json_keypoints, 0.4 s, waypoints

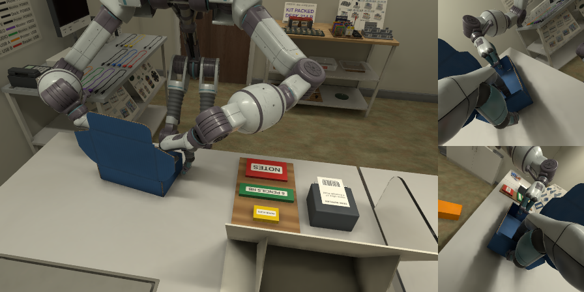R 653 -103 50, 1 8 -100, 16 98 8, 0, tips 22 48 152, 23 80 153, 9 57 79. L 679 124 46, 1 -10 -100, 11 99 -10, 23, tips 21 -28 153, 22 -88 154, 9 -54 92. Base. Camera 1353 362 681, -79 -11 -61, -16 99 3
{"right": {"points": [651.5, -112.1, 169.6, 651.4, -112.6, 49.2, 654.6, -92.7, 50.8], "thumb": [22.1, 47.8, 151.6], "index": [23.4, 80.0, 152.9], "middle": [8.6, 56.9, 78.7]}, "left": {"points": [677.6, 135.8, 165.8, 681.3, 145.2, 44.3, 676.6, 102.6, 48.5], "thumb": [21.5, -27.6, 153.1], "index": [22.2, -88.2, 154.5], "middle": [8.8, -53.9, 92.4]}, "base": [0.0, 0.0, 0.000]}

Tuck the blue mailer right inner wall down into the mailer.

{"right": {"points": [648.3, -135.3, 164.0, 650.8, -114.5, 45.4, 653.9, -95.5, 50.5], "thumb": [25.8, 77.3, 138.6], "index": [27.4, 58.0, 144.9], "middle": [8.6, 56.1, 78.8]}, "left": {"points": [678.3, 135.4, 157.6, 680.7, 145.5, 36.1, 675.9, 102.5, 40.2], "thumb": [21.3, -27.2, 153.2], "index": [22.5, -88.2, 154.4], "middle": [8.4, -54.3, 98.0]}, "base": [0.0, 0.0, -0.001]}
